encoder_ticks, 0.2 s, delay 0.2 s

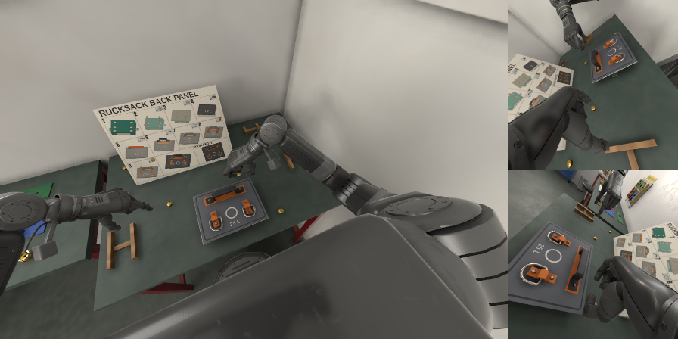R joints 26 32 -29 112 66 -84 -33, 385 -112 942, 0 2 -100, 23 97 2, 17, tips 17 25 106, 17 69 107, 7 44 74, -10 40 66, -21 39 59. L joints 16 52 -16 114 82 -81 -43, 362 242 958, 0 0 -100, -27 96 0, 55, tips 15 1 125, 15 -94 126, 6 -44 74, -10 -40 66, -21 -39 59. Torso joints 383. Base. Head -23 55. Camera 58 -27 1465, 53 -22 -82, -39 -92 0
2346,2412,1722,3322,2800,1091,1674,17,17,25,106,17,69,107,7,44,74,-10,40,66,-21,39,59,2234,2636,1871,3349,2986,1131,1561,55,15,1,125,15,-94,126,6,-44,74,-10,-40,66,-21,-39,59,383,0,0,2048,1788,2673

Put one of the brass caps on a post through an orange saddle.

2379,2364,1704,3143,2735,1169,1635,17,16,25,106,17,69,107,7,44,74,-10,40,66,-21,39,60,2234,2636,1871,3349,2986,1131,1561,55,16,1,124,15,-94,126,6,-44,74,-10,-40,65,-21,-39,59,383,0,0,2048,1788,2673
